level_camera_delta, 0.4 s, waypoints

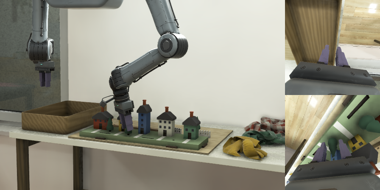R -62 446 2032, 20 98 9, -45 1 89, 42. L -509 306 2413, 0 100 0, -87 0 50, 25. Base. Camera 517, 0 15 99, 100 -1 0

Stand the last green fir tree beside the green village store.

R496435499500500500500 L500500500
